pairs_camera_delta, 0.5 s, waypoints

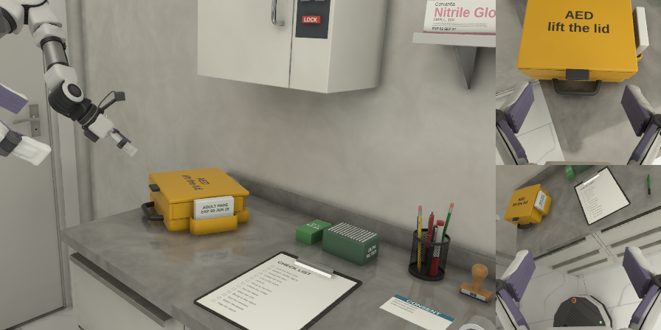R -264 -43 583, 50 35 80, 52 61 -59, 96. L -322 -44 1320, 65 59 48, 40 27 -88, 96. Camera 1446, 4 -96 -28

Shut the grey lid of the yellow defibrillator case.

done
